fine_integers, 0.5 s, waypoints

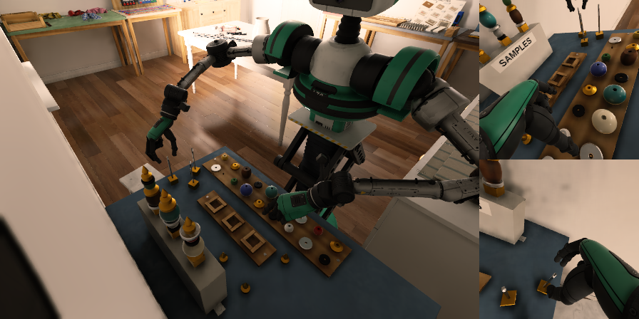R 548 -293 135, 2 27 -96, 100 -9 -1, 44, tips 15 17 124, 24 77 125, 6 76 125, -10 41 66, -21 39 59. L 382 123 78, -14 -24 -96, -79 61 -4, 72, tips 15 12 123, 15 -105 124, 7 -43 74, -10 -40 66, -22 -39 60. Base. Camera 797 381 702, -50 -56 -66, -75 66 1
54786,-29305,13459,-21723,-19754,-2975,4424,1505,1712,12423,2377,7663,12538,638,7608,12521,-1012,4068,6620,-2117,3878,5936,38182,12301,7832,12773,-26072,2279,7176,1515,1231,12299,1509,-10544,12366,664,-4346,7405,-976,-4011,6607,-2161,-3921,6014,0,0,0

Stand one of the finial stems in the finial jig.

54710,-29264,3385,-21677,-19740,-3093,4069,1505,2013,12423,2377,7361,12538,638,7309,12520,-1032,4000,6626,-2083,3876,5923,38241,12303,7818,12772,-26069,2277,7193,1509,1203,12307,1590,-10568,12422,666,-4345,7394,-1000,-4004,6671,-2141,-3885,6012,14,4,-3
